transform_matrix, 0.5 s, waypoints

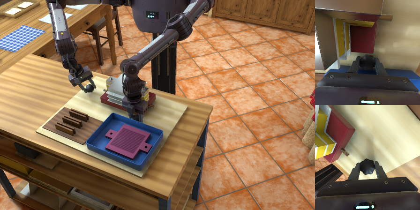R 375 -347 50, -20 27 -94, 42 -85 -33, 42. L 563 -70 31, 0 0 -100, 36 93 0, 42. Base. Camera 1584 166 1052, -74 -10 -67, -11 99 -2
right matrix: 0.886 0.418 -0.200 0.375 0.460 -0.846 0.270 -0.347 -0.057 -0.331 -0.942 0.050; gripper: 0.042
left matrix: -0.934 0.357 -0.002 0.563 0.357 0.934 0.000 -0.070 0.002 0.000 -1.000 0.031; gripper: 0.042
base: 0.000 0.000 0.000

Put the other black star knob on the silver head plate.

right matrix: 0.591 0.797 0.127 0.369 0.734 -0.596 0.324 -0.344 0.334 -0.098 -0.937 0.053; gripper: 0.031
left matrix: -0.934 0.356 -0.001 0.563 0.356 0.934 -0.001 -0.070 0.000 -0.001 -1.000 0.032; gripper: 0.031
